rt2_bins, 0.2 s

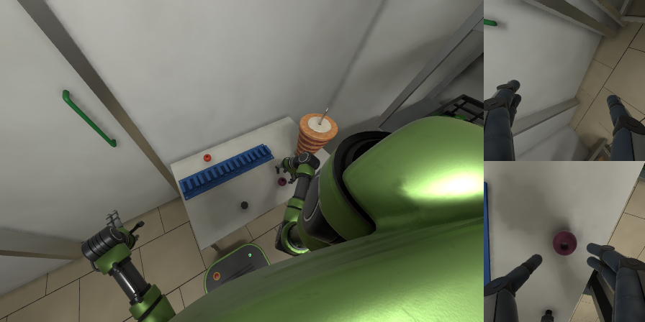R 378 -474 90, 0 0 -100, -93 -36 0, 67, tips 0 -43 145, 12 42 147, -12 42 147. L 478 335 182, 74 22 -64, -61 -18 -77, 126, tips 0 75 145, 12 -74 147, -12 -74 147. Base. Head -29 56. Camera 95 -35 922, 49 -27 -83, -48 -88 0

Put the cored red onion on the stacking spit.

0 128 128 115 128 128 128 119 128 128 128 128 128 128 128 128 128 128 128 128 128 128 128 0 128 128 128 128 128 128 128 128 128 128 128 128 128 128
